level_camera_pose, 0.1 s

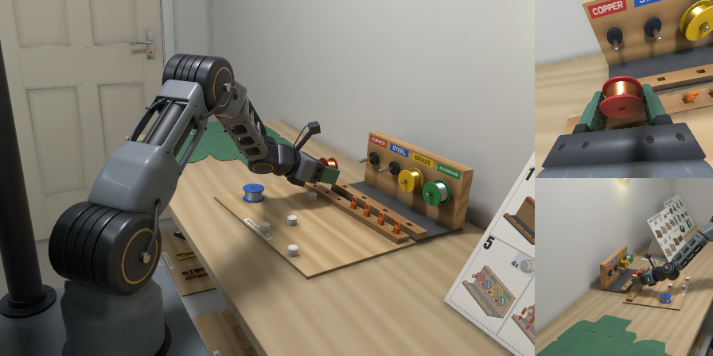R 156 438 1157, 85 36 39, 42 0 -91, 54. Base. Camera 1314, 1 37 93, 100 -2 0
R539610539585536539542500409054 B500500500

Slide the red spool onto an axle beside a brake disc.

R544609541587525544545500411044
